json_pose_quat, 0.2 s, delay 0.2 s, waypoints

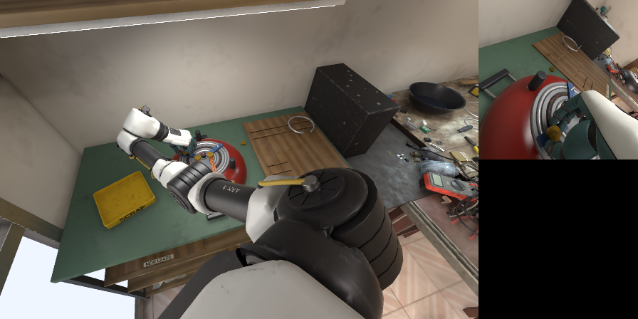R 544 -338 130, 0 0 -100, -47 -88 0, 21, tips 15 27 124, 24 62 126, 6 63 125, -10 40 66, -22 39 60. Base. Head -51 51. Camera 41 -62 732, 40 -49 -78, -78 -63 0
{"arm": {"position": [0.544, -0.338, 0.130], "rotation": [0.000, -0.971, 0.241, 0.002], "gripper": 0.021, "thumb": [0.015, 0.027, 0.124], "index": [0.024, 0.062, 0.126], "middle": [0.006, 0.063, 0.125], "ring": [-0.010, 0.040, 0.066], "little": [-0.022, 0.039, 0.060]}, "base": [0.000, 0.000, 0.000], "head": [-0.890, 0.888]}

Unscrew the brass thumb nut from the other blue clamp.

{"arm": {"position": [0.544, -0.337, 0.130], "rotation": [0.001, -0.992, 0.128, 0.003], "gripper": 0.003, "thumb": [0.016, 0.040, 0.121], "index": [0.023, 0.055, 0.124], "middle": [0.006, 0.058, 0.123], "ring": [-0.010, 0.040, 0.063], "little": [-0.021, 0.039, 0.058]}}
